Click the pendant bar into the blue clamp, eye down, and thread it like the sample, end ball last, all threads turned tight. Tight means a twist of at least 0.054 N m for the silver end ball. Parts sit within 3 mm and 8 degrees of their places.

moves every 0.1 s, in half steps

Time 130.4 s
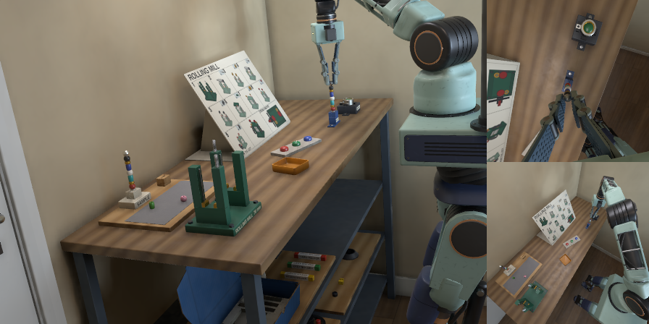C519 R562600711500600500599500511014e561514624

R494504499501500502510
hold
hold
hold
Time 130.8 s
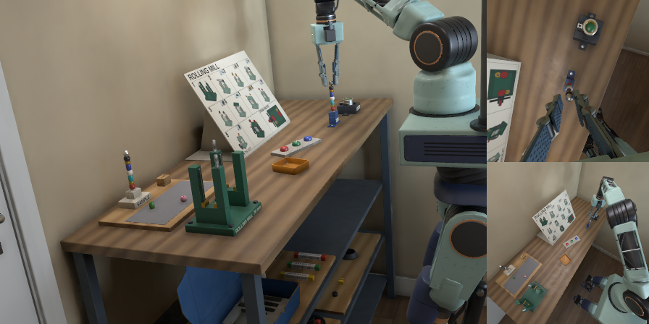C519 R561601711500600500599500511024e561514624

R500500500500492500500
R500500500500456500500
R503498501500416500500
R503498501500398500500
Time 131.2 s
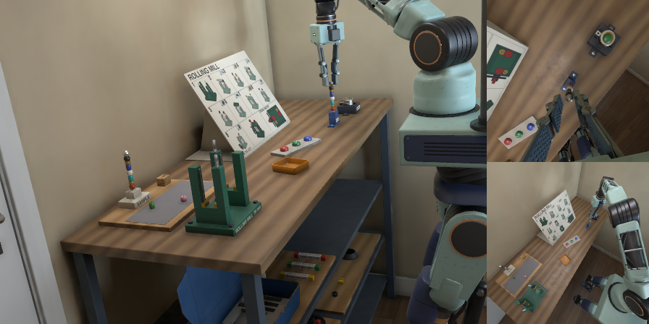C519 R561601711500600500586500551024e563513624

R501500502502392499500
R500500500502392499500
R502500499499392498500
R500500500500394500500
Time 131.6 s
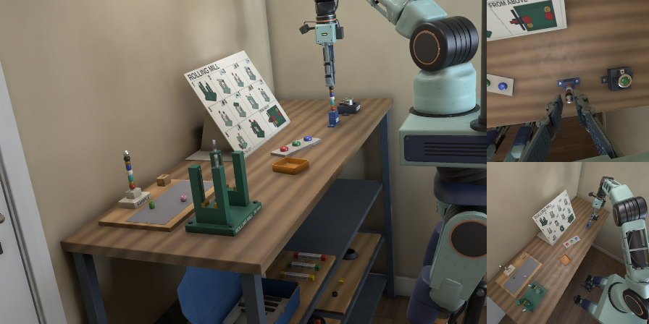C519 R561601711500600500521500598024e567511625

R500500500500394500500
R500500500500394500500
R500500500500394500500
R500500500500396500500
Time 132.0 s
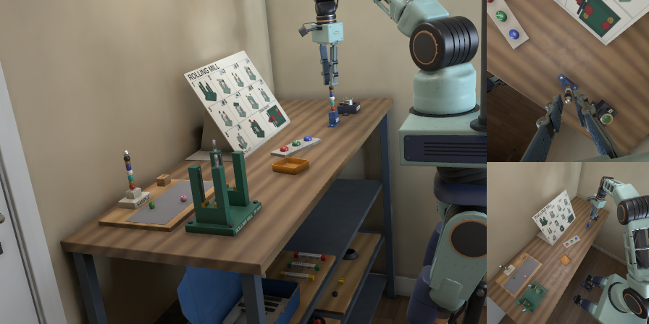C519 R561601711500600500444500583024e571509626

R500500500502394499500
R501500502502394499500
R500500500500394500500
R500500500500394500500
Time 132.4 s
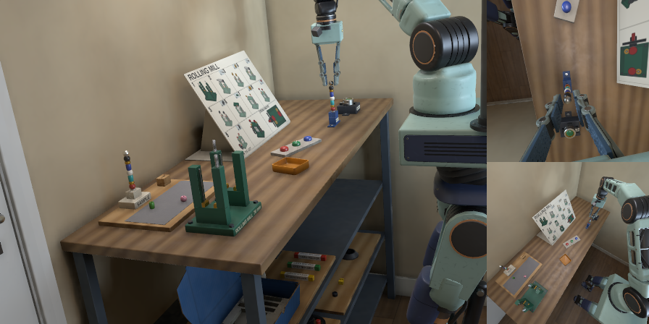C519 R561601711500600500404500527024e576508627

R500500500500394500500
R500500500500394500500
R500500500500392500500
R500500500500392500500
